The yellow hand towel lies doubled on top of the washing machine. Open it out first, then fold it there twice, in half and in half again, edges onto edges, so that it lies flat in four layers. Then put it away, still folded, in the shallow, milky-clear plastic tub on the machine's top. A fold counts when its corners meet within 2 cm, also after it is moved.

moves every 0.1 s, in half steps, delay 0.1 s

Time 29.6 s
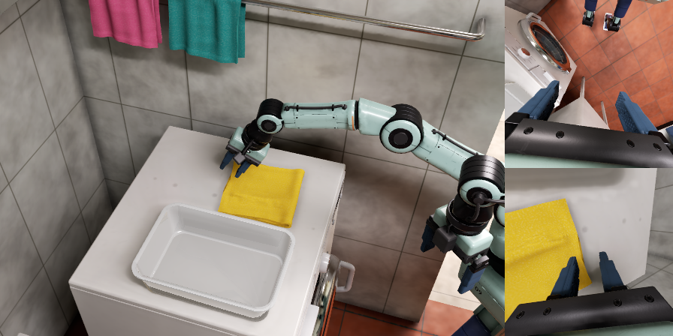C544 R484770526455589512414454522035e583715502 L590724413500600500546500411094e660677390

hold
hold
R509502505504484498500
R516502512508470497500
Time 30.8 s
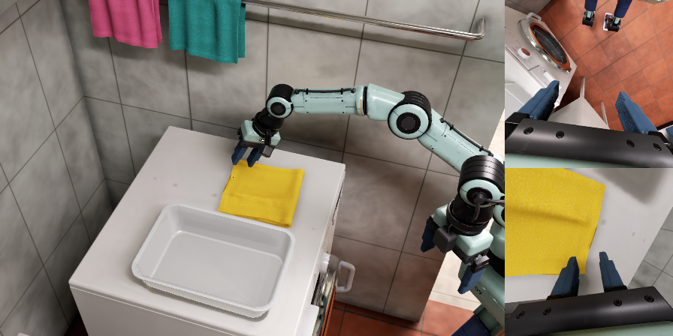C544 R493770532459591502413461470035e589711511 L589724413500600500546500411094e660678390

R526502519512454492500
R529502519512454492500
R528502517512454492500
R528502520512456492500
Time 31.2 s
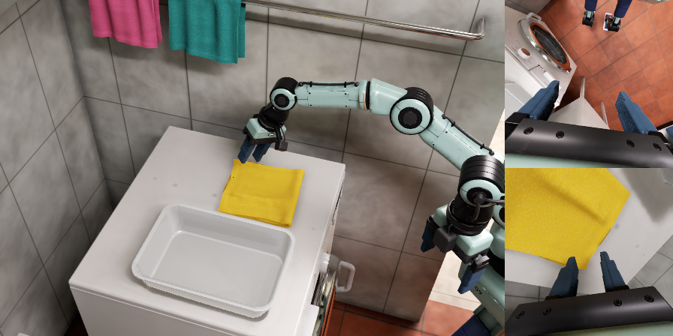C544 R497771535462593498422467447038e590711513 L589724413500600500546500411094e660678390

R526502519511456491500
R528502520511454491500
R529502519510454493500
R529502521511454494500
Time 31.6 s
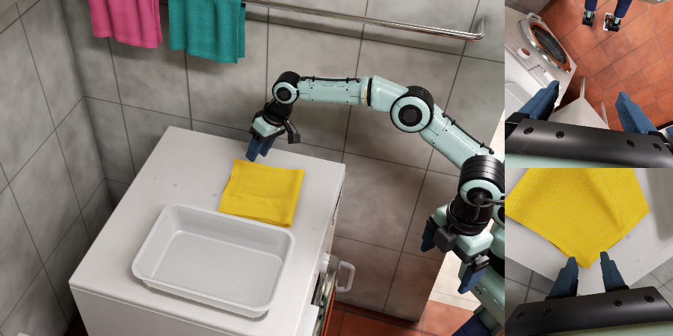C544 R502771538469595495440476423038e591712516 L589724413500600500546500411094e660678390

R528502520511454494500
R528502520512454492500
R528502520512454492500e505508515
R526502519512458492500
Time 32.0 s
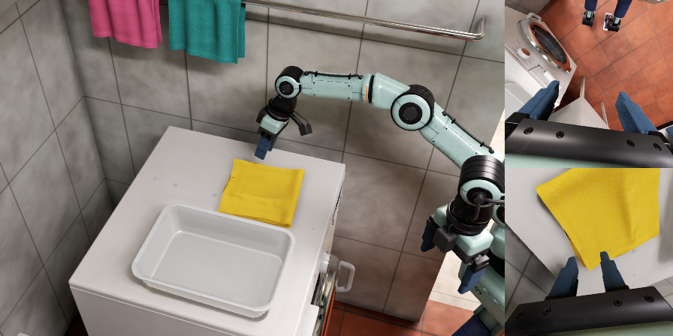C544 R507771542473596493460483410038e592712518 L589724413500600500546500411094e660678390

R519502515507470495500
hold
R504500501501496499500
hold
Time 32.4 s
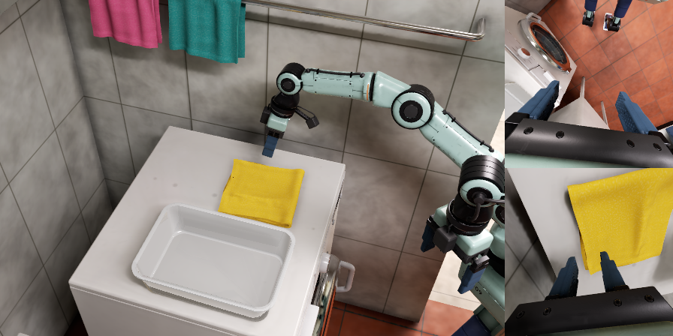C544 R510772544478597493479489403038e593713520 L589724413500600500546500411094e660678390

hold
R490530502499502501500
R483560504497504500500
R480580504497506500500
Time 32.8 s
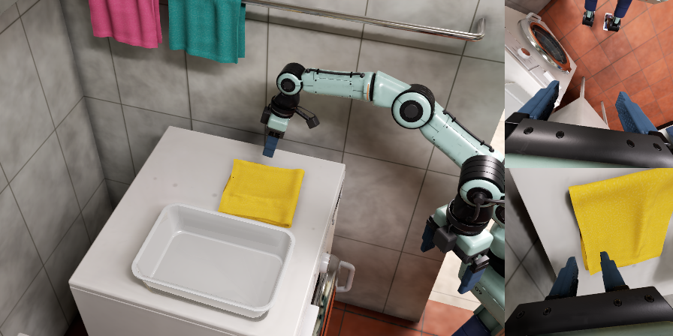C544 R510774544478597494478489403038e592715520 L590724413500600500546500411094e660678390

R485574502
R492560503
R497548500500500500490
R498532496
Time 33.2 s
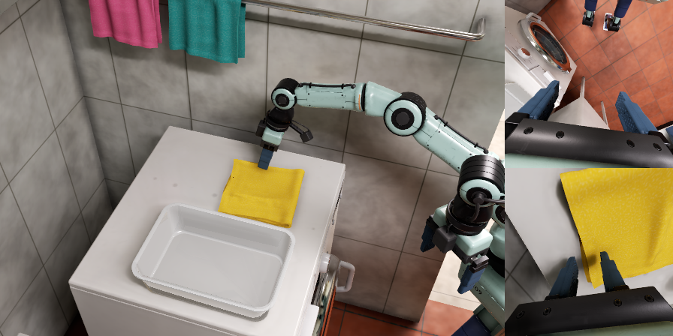C544 R507785545478597493476488404038e590720521 L589724413500600500546500411094e660678390

R498516490500500500481
R497504486
R496502483500500500491
R496502483500500500491
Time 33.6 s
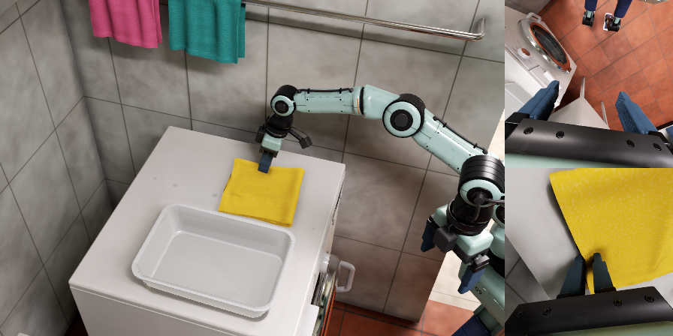C544 R507789544478597493476488404018e589721521 L590724413500600500546500411094e660678390

R496504483
hold
R497502492
hold
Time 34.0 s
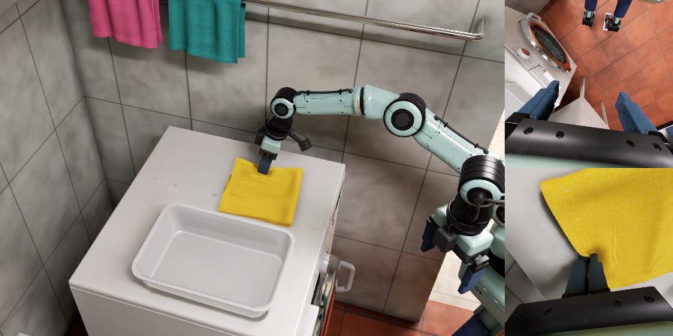C544 R506788541477597493476488404008e589720520 L590724413500600500546500411094e660678390

hold
R500502497500500500495
hold
hold
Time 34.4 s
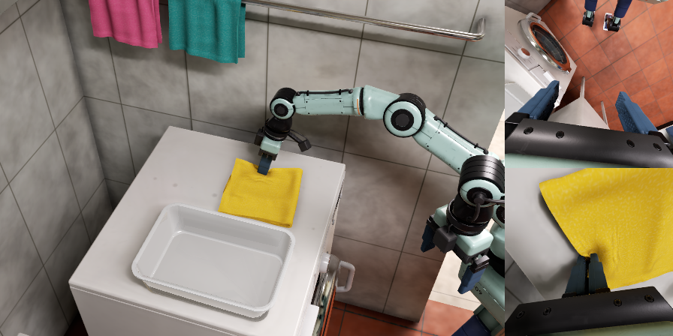C544 R506788541478597493476488404005e589720520 L590724413500600500546500411094e660678390

R500504500
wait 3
R496474483506500497500
R491446465513500495500
R486426444521500495500
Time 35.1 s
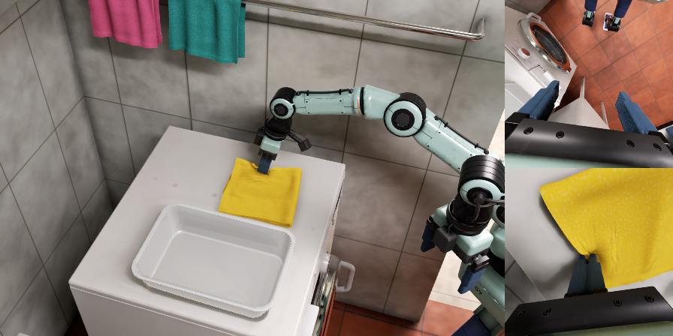C544 R506785538479598496476491403004e589717518 L589724413500600500546500411094e660678390

R486426433528500493500
R484438426534500493500
R482450419531500493500
R478474409517500496500
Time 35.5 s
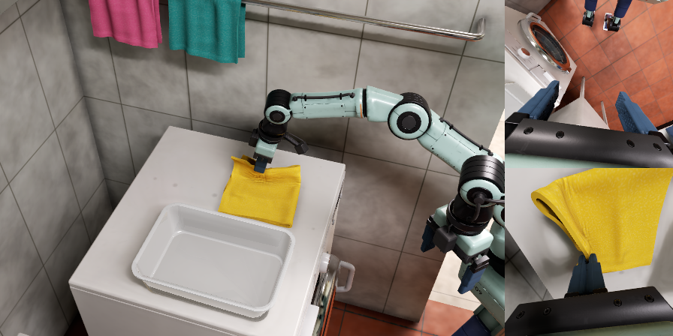C544 R503773526482598513476509403004e587711506 L589724413500600500546500411094e660678390

R477496403496500502500
R477522406480500504500
R481540414471500506500
R484554431469500507500
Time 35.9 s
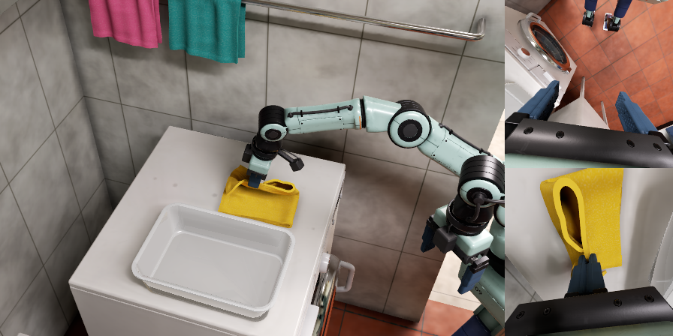C544 R499774512481598510476505403004e585711501 L589724413500600500546500411094e660678390

R488556448469500507536
R493536472478500507500
R497510486
R498486490
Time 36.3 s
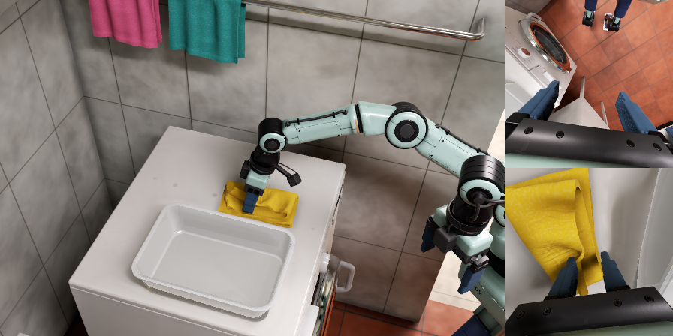C544 R497782503478597493476488404040e584713504 L589724413500600500546500411094e660678390

R496472483
R496452483
R497438489
R498448496
